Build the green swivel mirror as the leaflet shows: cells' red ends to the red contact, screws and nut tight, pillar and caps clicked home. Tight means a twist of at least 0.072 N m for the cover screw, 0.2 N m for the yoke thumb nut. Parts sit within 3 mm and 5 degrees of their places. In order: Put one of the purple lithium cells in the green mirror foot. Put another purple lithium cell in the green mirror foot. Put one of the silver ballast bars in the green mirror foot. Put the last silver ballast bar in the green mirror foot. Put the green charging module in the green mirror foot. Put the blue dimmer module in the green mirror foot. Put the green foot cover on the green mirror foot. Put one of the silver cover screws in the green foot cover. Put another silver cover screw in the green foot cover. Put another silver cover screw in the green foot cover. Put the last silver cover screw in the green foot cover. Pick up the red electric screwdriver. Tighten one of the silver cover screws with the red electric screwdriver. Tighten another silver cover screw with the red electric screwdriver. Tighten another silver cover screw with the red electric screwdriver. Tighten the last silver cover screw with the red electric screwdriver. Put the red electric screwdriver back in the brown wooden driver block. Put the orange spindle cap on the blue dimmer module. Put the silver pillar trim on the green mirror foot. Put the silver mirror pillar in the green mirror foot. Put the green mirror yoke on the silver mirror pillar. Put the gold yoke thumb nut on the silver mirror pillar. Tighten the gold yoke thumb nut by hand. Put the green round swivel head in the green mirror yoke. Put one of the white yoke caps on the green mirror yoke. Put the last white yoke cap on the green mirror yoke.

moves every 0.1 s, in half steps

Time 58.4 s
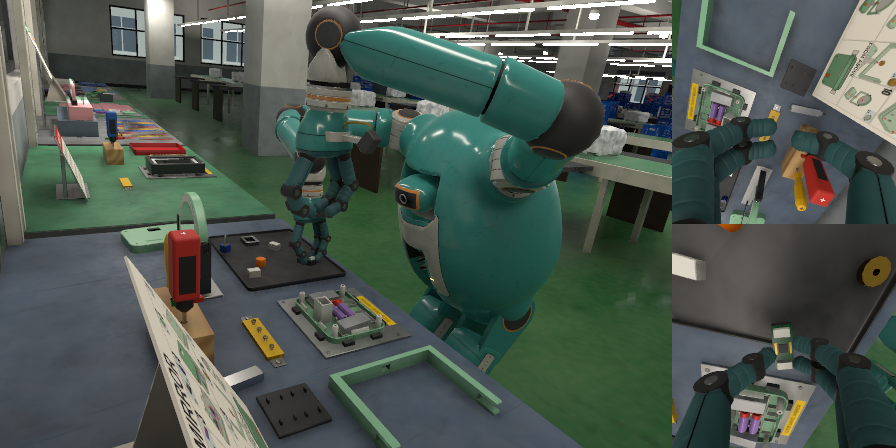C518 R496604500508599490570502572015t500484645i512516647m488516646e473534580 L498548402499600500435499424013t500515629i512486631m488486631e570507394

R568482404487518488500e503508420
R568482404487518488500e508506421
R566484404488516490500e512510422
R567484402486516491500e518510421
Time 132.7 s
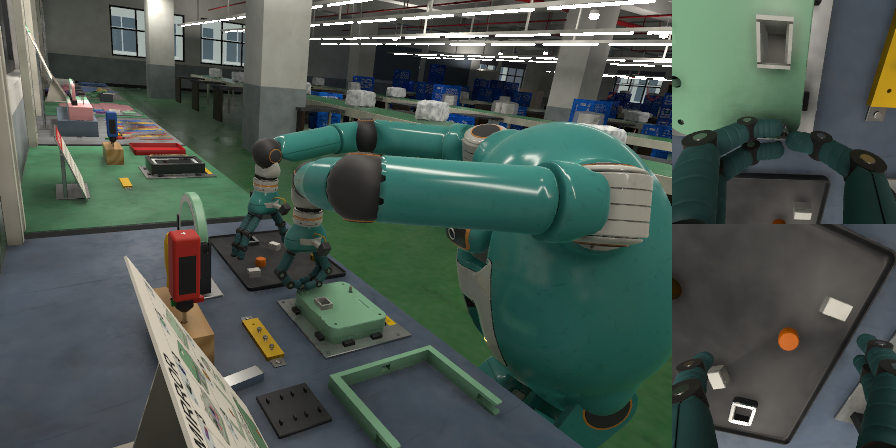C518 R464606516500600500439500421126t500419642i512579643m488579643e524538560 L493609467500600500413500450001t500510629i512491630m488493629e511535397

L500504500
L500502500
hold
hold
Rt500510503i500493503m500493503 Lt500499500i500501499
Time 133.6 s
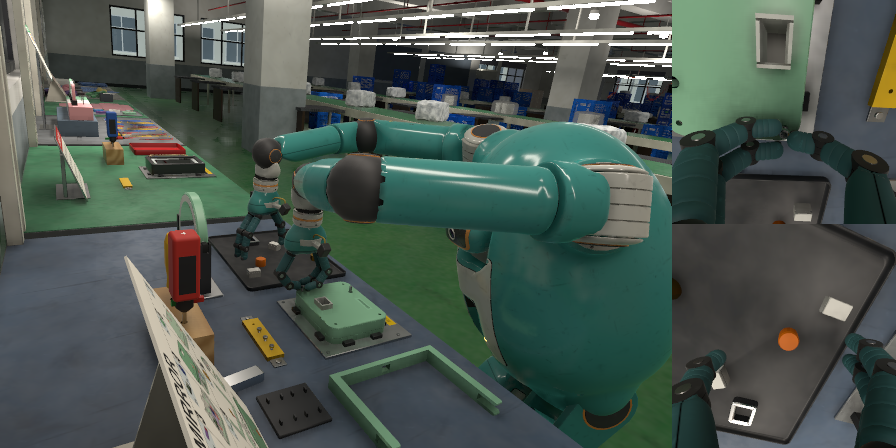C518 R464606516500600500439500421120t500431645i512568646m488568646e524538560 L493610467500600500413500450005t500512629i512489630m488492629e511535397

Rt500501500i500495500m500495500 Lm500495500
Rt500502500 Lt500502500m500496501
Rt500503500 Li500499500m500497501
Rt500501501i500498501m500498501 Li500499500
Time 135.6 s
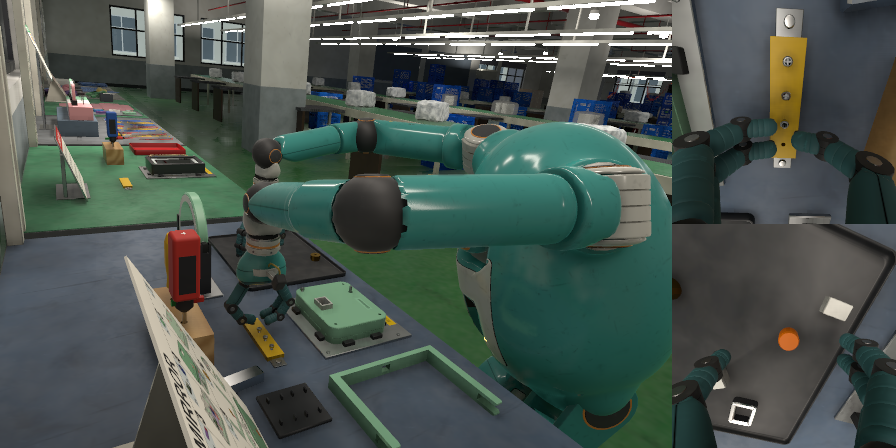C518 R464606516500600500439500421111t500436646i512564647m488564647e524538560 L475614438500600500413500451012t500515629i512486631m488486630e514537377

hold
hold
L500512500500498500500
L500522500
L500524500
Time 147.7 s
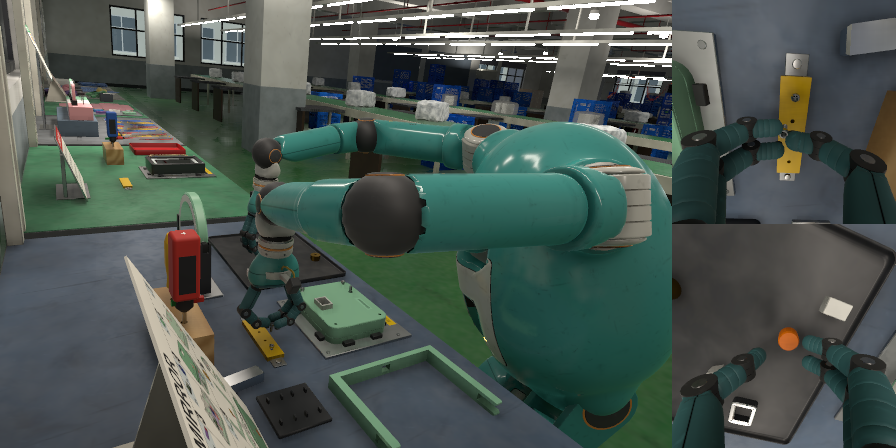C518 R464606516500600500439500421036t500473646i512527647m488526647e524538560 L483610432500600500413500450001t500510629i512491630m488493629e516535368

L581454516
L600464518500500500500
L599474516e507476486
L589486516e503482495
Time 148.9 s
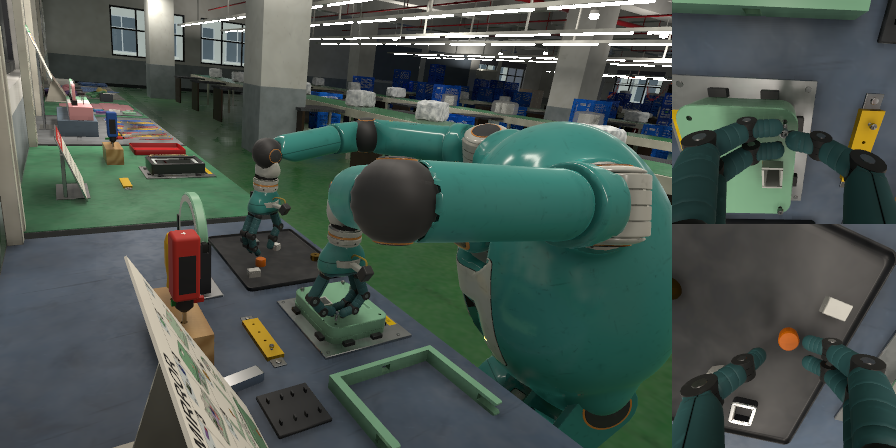C518 R464606516500600500439500421036t500473646i512527647m488526647e524538560 L510606437499600500413499451001t500510629i512491630m488493629e518530365

L502508498
L500506500
L500504500
hold
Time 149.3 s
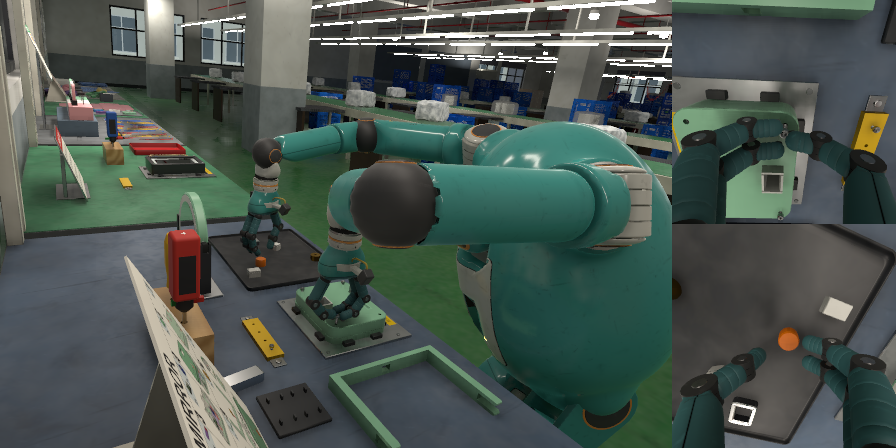C518 R464606516500600500439500421036t500473646i512527647m488526647e524538560 L510608437499600500413499451001t500510629i512491630m488493629e518531365

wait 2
L500502500
L500504500
L500506500
L500506500
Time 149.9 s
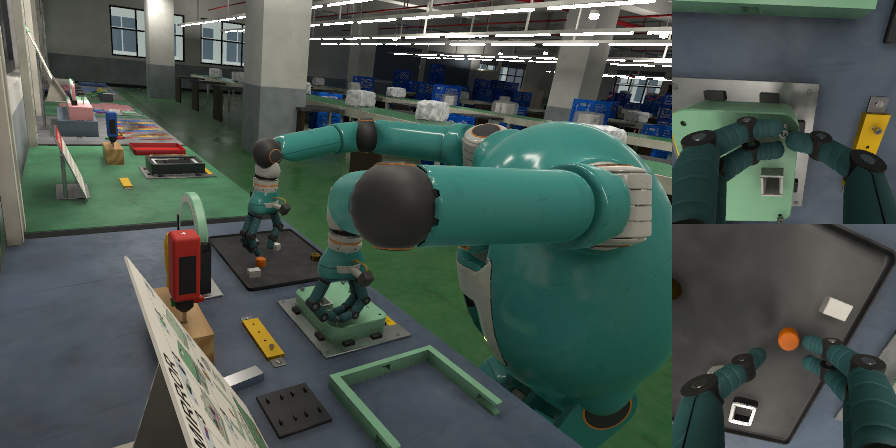C518 R464606516500600500439500421036t500473646i512527647m488526647e524538560 L510608437499600500413499451001t500510629i512491630m488493629e518531365

L500506500
L500506500
hold
L500500500
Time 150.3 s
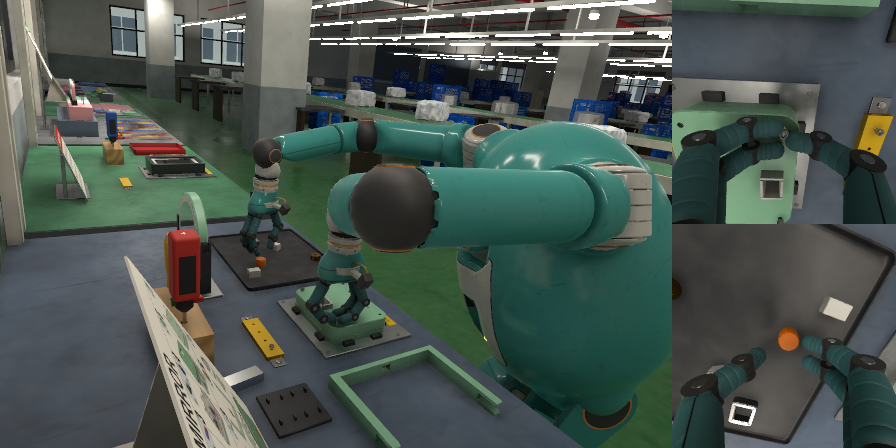C518 R464606516500600500439500421036t500473646i512527647m488526647e524538560 L510609437499600500413499451001t500510629i512491630m488493629e518532365

hold
hold
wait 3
L500498500
hold
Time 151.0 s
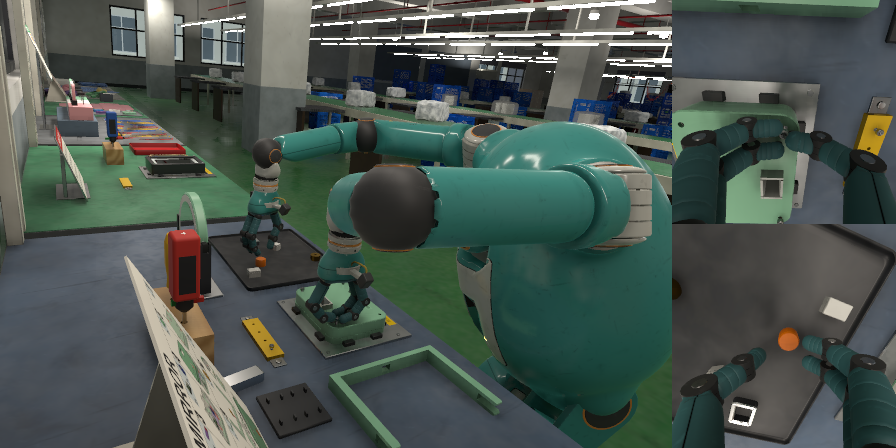C518 R464606516500600500439500421036t500473646i512527647m488526647e524538560 L510609437499600500413499451001t500510629i512491630m488493629e518532365

L500498498
hold
hold
hold
hold
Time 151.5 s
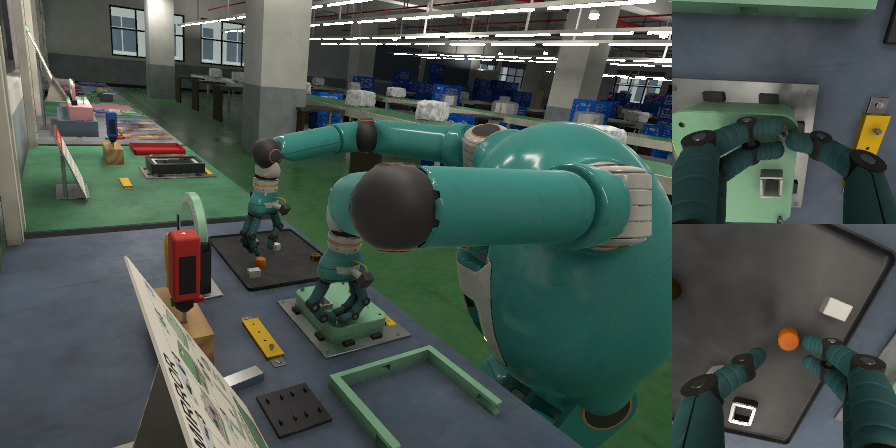C518 R464606516500600500439500421036t500473646i512527647m488526647e524538560 L510609436499600500413499451001t500510629i512491630m488493629e518531364

L502502500
L502504500
L500504500
L500500500
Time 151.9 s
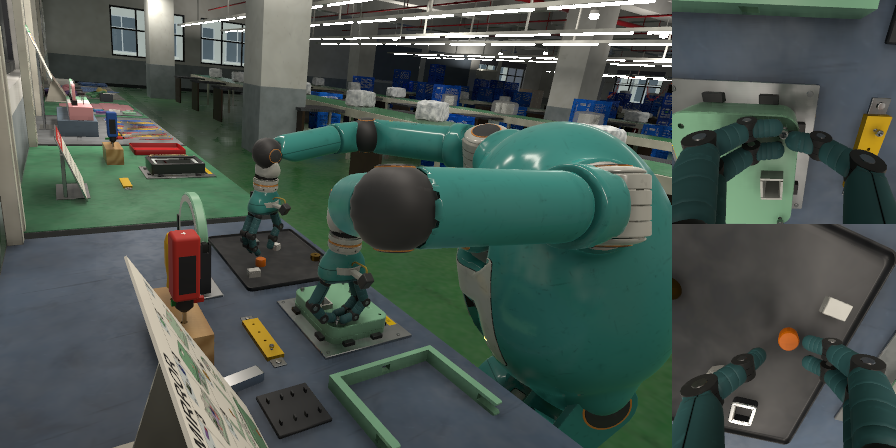C518 R464606516500600500439500421036t500473646i512527647m488526647e524538560 L511609436499600500413499451001t500510629i512491630m488493629e518532364

hold
hold
hold
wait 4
L500498500
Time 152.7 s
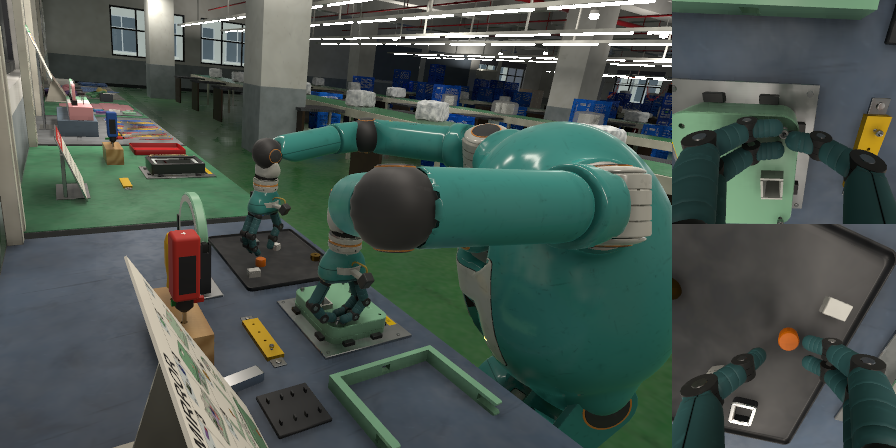C518 R464606516500600500439500421036t500473646i512527647m488526647e524538560 L511609436499600500413499451001t500510629i512491630m488493629e518532364

hold
L501498504
hold
hold
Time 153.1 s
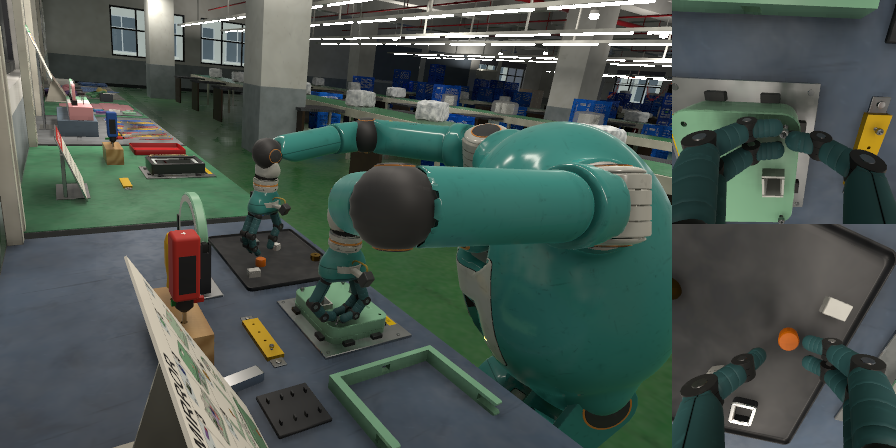C518 R464606516500600500439500421036t500473646i512527647m488526647e524538560 L511609437499600500413499451001t500510629i512491630m488493629e518531365

hold
L500502500
hold
L500504500
L500504500
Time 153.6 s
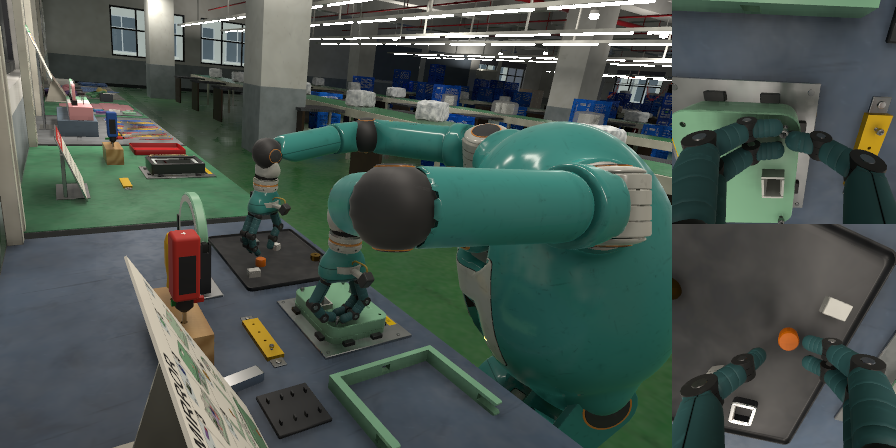C518 R464606516500600500439500421036t500473646i512527647m488526647e524538560 L511609437499600500413499451001t500510629i512491630m488493629e518532365

L500500500
hold
hold
hold
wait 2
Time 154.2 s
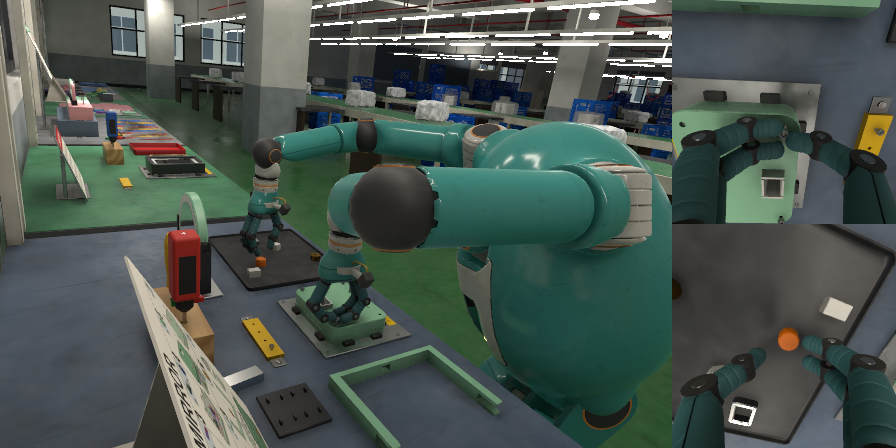C518 R464606516500600500439500421036t500473646i512527647m488526647e524538560 L511609437499600500413499451001t500510629i512491630m488493629e518532365

hold
hold
L500498498
L498498500
L497498503
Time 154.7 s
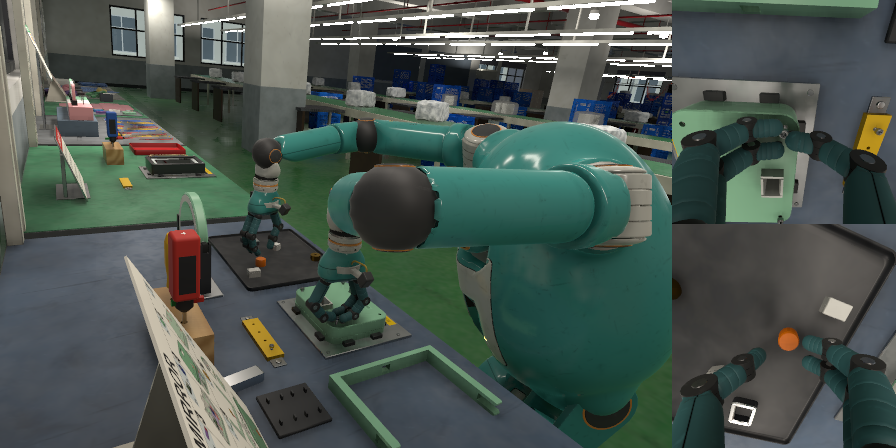C518 R464606516500600500439500421036t500473646i512527647m488526647e524538560 L510609437499600500413499451001t500510629i512491630m488493629e518532365

hold
hold
hold
hold
L500502500
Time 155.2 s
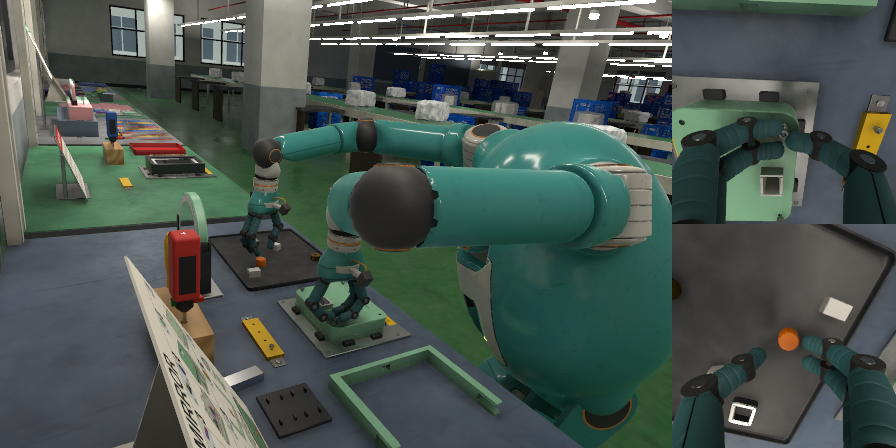C518 R464606516500600500439500421036t500473646i512527647m488526647e524538560 L510609437499600500413499451001t500510629i512491630m488493629e518532365

L500504500
L500506500
hold
hold
hold
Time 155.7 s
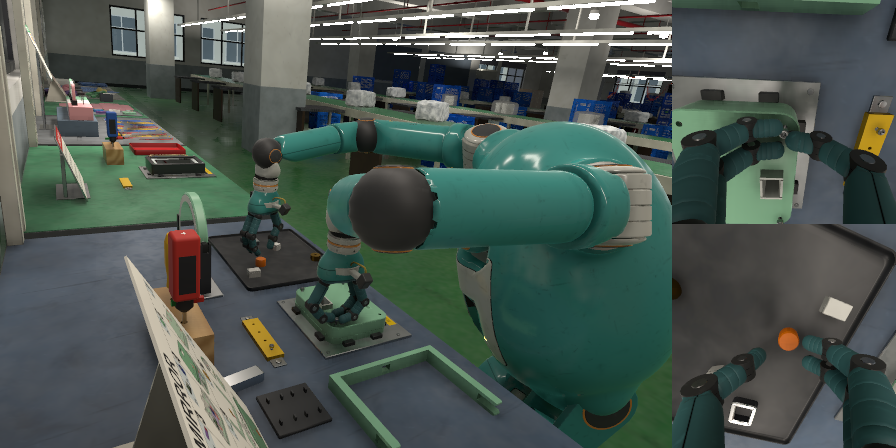C518 R464606516500600500439500421036t500473646i512527647m488526647e524538560 L510610437499600500413499451001t500510629i512491630m488493629e518532365

Lt500499500i500502499
Lt500500499i500501500
Lt500502500i500498500m500498500
Lt500503500i500497500m500497500
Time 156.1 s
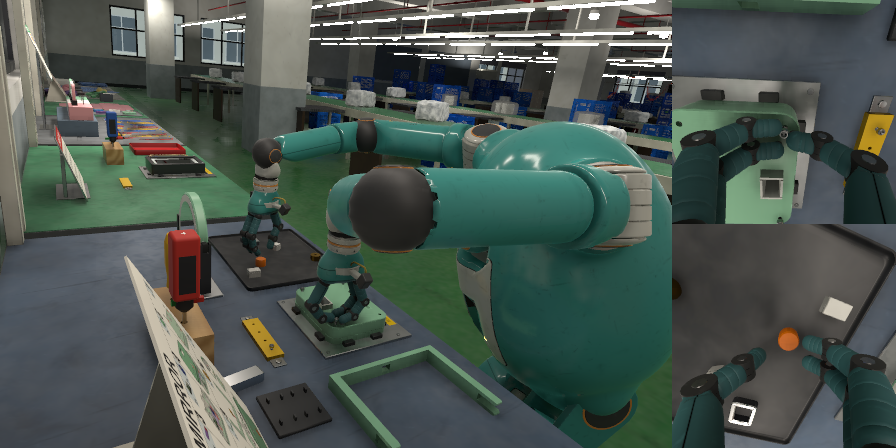C518 R464606516500600500439500421036t500473646i512527647m488526647e524538560 L510610437499600500413499451003t500511629i512490630m488492629e518532365

Lt500504500i500496500m500495500
hold
Lt500502500m500496501
Li500499500m500497501
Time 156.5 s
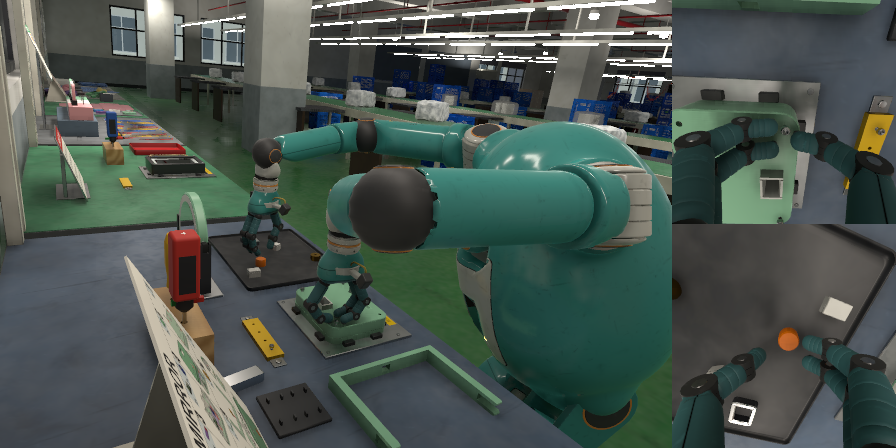C518 R464606516500600500439500421036t500473646i512527647m488526647e524538560 L510610437499600500413499451011t500515629i512486630m488487630e518532365

Li500499500
hold
L500496500
L500490500m500499500
L500478498
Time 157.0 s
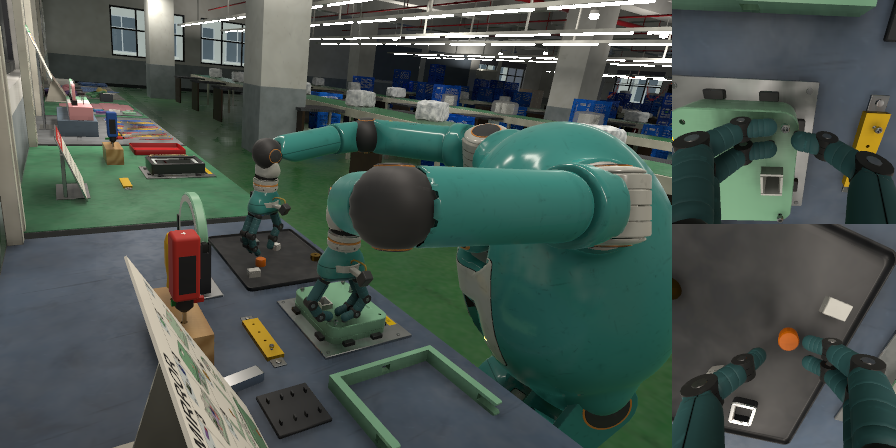C518 R464606516500600500439500421036t500473646i512527647m488526647e524538560 L510608437499600500413499451012t500515629i512486631m488486630e518531365

L495468497
L468472486
L424490467
L394510455
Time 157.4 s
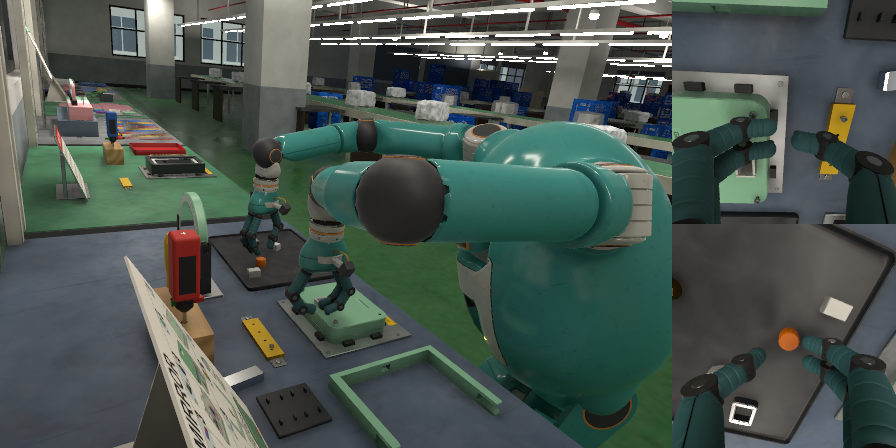C518 R464606516500600500439500421036t500473646i512527647m488526647e524538560 L499604432500600500413499451012t500515629i512486631m488486630e519529362

L388526452
L410538462
L446548477
L478542490
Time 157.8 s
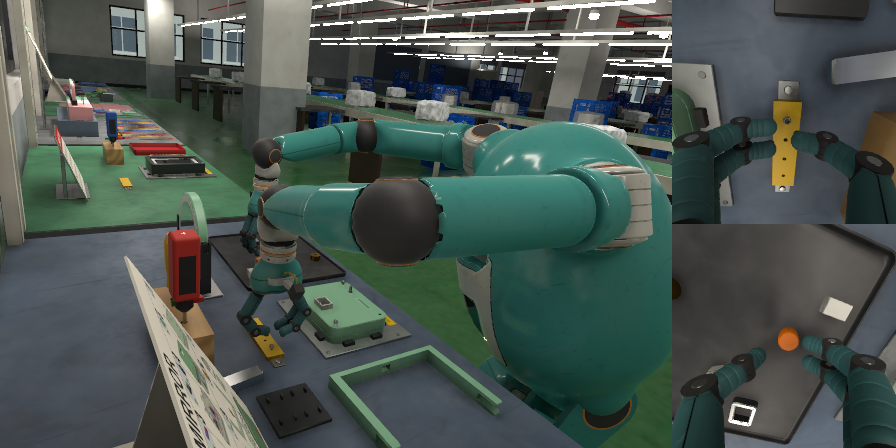C518 R464606516500600500439500421036t500473646i512527647m488526647e524538560 L483613425500600500413500451013t500515629i512486631m488486630e519534362

hold
L500504500
hold
hold
hold
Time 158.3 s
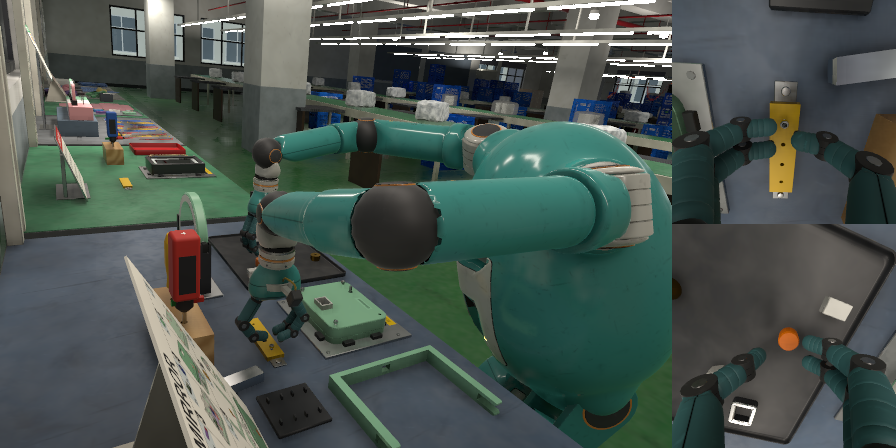C518 R464606516500600500439500421036t500473646i512527647m488526647e524538560 L482614425500600500413499451013t500515629i512486631m488486630e519536363

L500512500
L500522500e499506504
L500522500e499506504
L500516500e498506502
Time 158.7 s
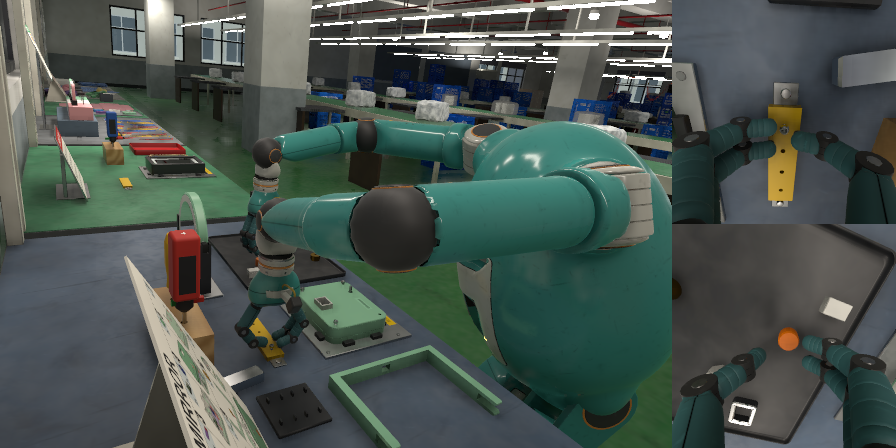C518 R464606516500600500439500421036t500473646i512527647m488526647e525537560 L482617425499600500413499451013t500515629i512486631m488486630e518537363

L500512500
L500504502502498500500
hold
L500502500i500499501m500499501
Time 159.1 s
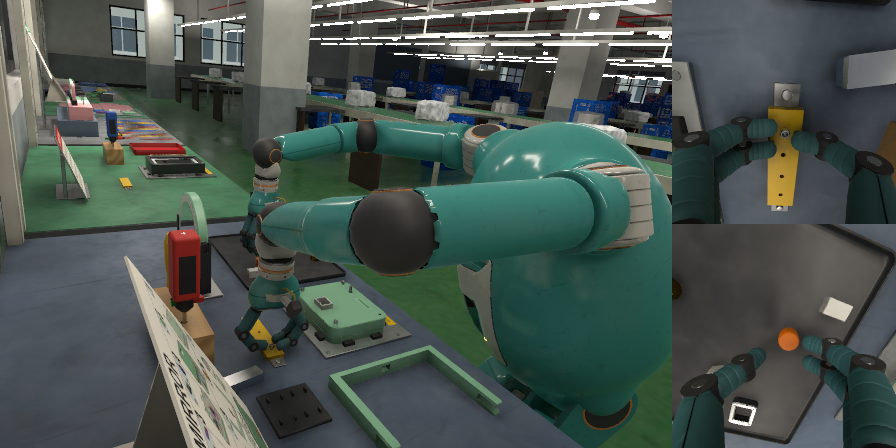C518 R464606516500600500439500421036t500473646i512527647m488526647e524538560 L482619425500600501413500450012t500515629i512486630m488486630e518538363

Lt500496501i500503501m500503501
Li500504501m500504501
Lt500496500m500505500
Lt500496500i500505500m500505500
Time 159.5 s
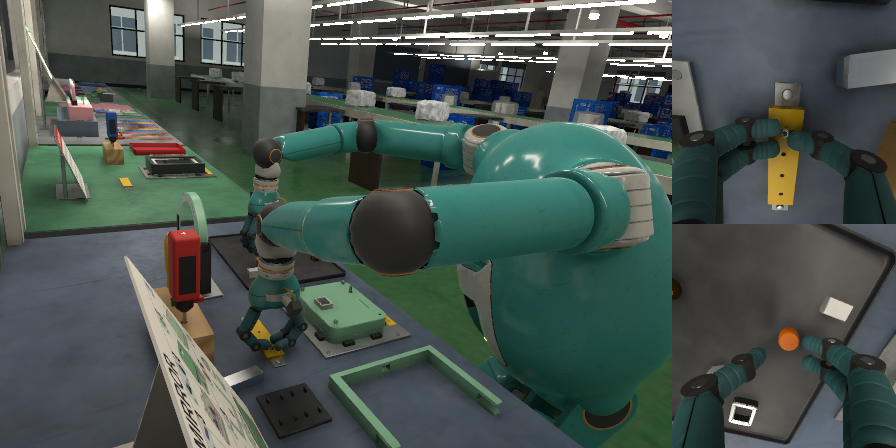C518 R464606516500600500439500421036t500473646i512527647m488526647e524538560 L482619425500600501413500450004t500511629i512490630m488490630e518538363

Li500505500m500505500
Lt500502500i500499500m500505500
Lt500500499i500501500m500500499
Lt500498498i500502499m500500499
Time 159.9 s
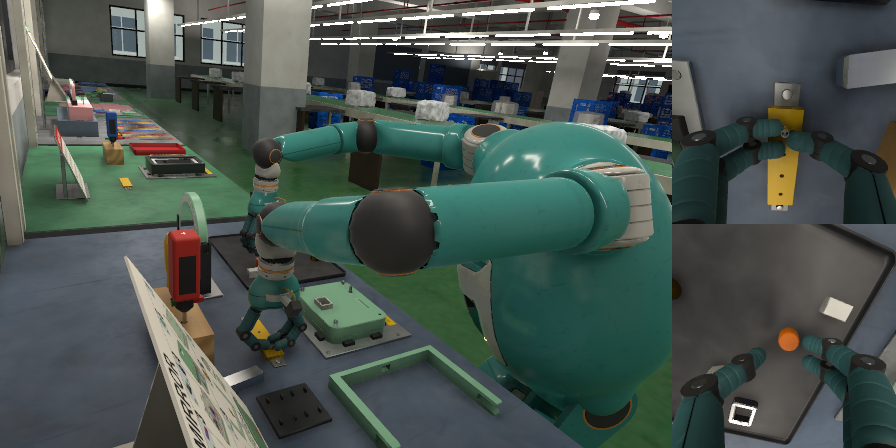C518 R464606516500600500439500421036t500473646i512527647m488526647e524538560 L482619425500600501413500450002t500511629i512490630m488494630e518538363

hold
hold
L500482500
L502458500
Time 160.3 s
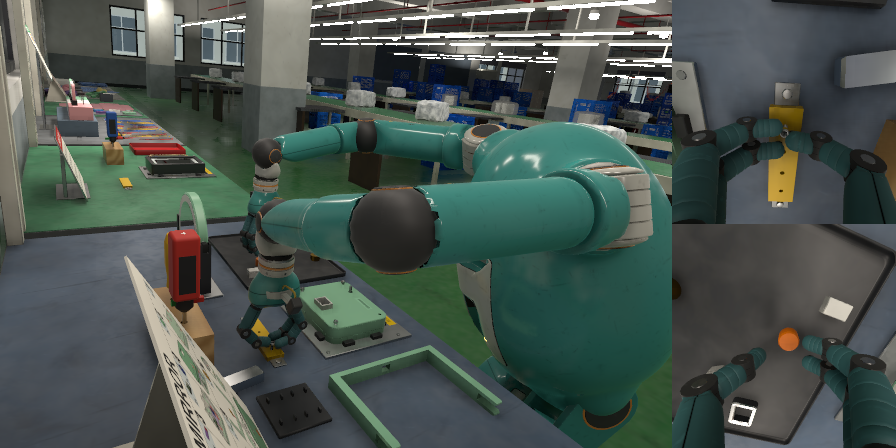C518 R464606516500600500439500421036t500473646i512527647m488526647e524538560 L482617425500600500413500450001t500510629i512491630m488493630e518537363

L509430504
L525418513t500499500
L560434530
L592462546
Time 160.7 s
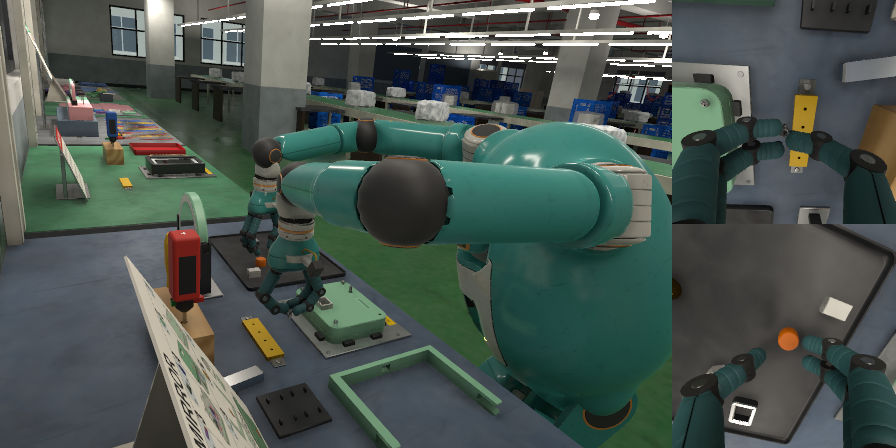C518 R464606516500600500439500421036t500473646i512527647m488526647e524538560 L492601430499600500413500450001t500510629i512491630m488493630e519529361

L606482555e494482518
L610488556e489484527
L610490554500500498500e486490538
L610494554
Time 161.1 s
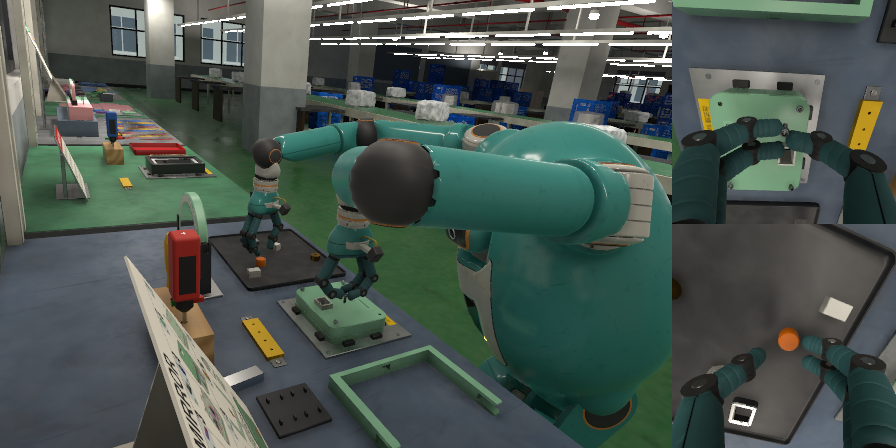C518 R464606516500600500439500421036t500473646i512527647m488526647e524538560 L516598442499600500413499450001t500510629i512491630m488493630e517526367

L599506551
L585522543
L552536526
L521540510
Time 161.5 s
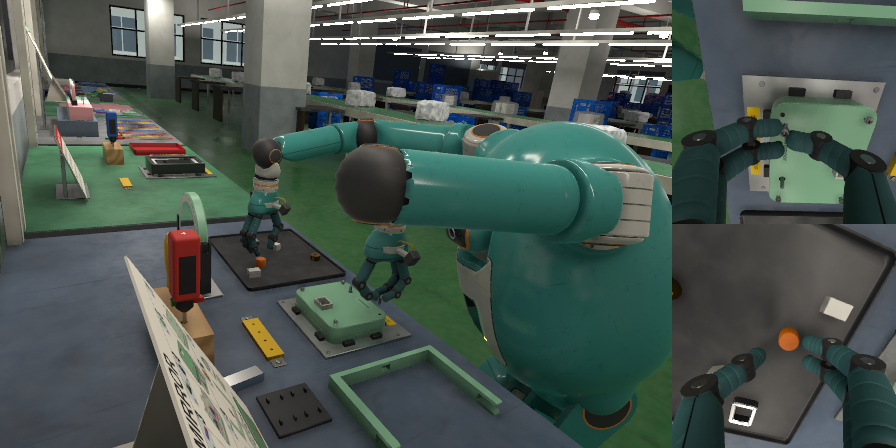C518 R464606516500600500439500421036t500473646i512527647m488526647e524538560 L531603449499600500413499450001t500510629i512491630m488493630e514529378

L504526501
L500508500
hold
hold
L500504498
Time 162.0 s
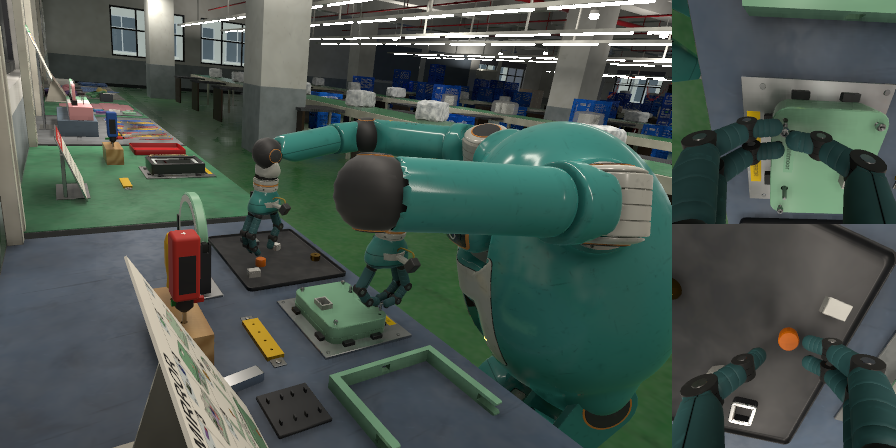C518 R464606516500600500439500421036t500473646i512527647m488526647e525538560 L532606449500600500413500450001t500510629i512491630m488493630e513532379

L502506498
L502508500
L500506500
hold
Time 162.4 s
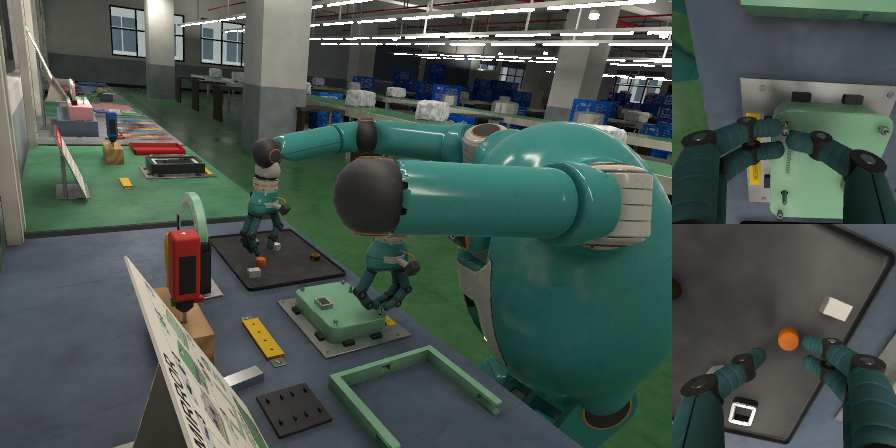C518 R464606516500600500439500421036t500473646i512527647m488526647e524538560 L532607449500600500413500450001t500510629i512491630m488493630e513533379

hold
hold
L500502500
L500504500
L500506500
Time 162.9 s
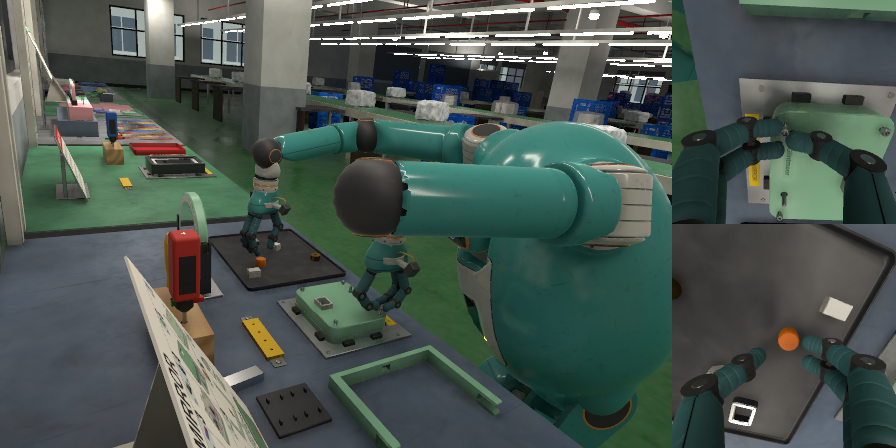C518 R464606516500600500439500421036t500473646i512527647m488526647e525538560 L532608449500600500413500450001t500510629i512491630m488493630e513533379

L500506500
L500506500
L500506500i500503499
hold
